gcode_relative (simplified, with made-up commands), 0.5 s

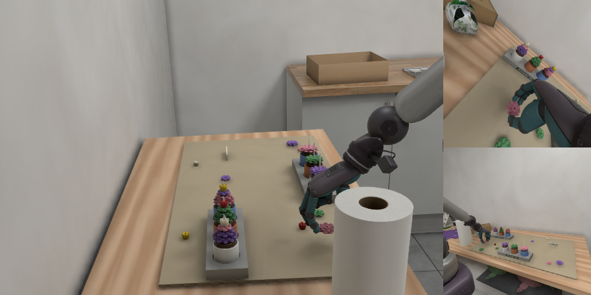R 489 261 56, 1 0 -100, 100 4 0, 31, tips 15 23 124, 24 69 125, 6 69 125, -9 41 58, -21 41 53. Base. Camera 623 1150 575, 8 -93 -36, -100 -6 -5

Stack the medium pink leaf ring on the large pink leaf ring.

G91 G1 X-1.2 Y-101.1 Z53.2 A0.2 B-0.1 C-5.1 S15.7
M100 (ring) -0.7 2.0 -1.6
M100 (little) -0.4 0.8 -1.2
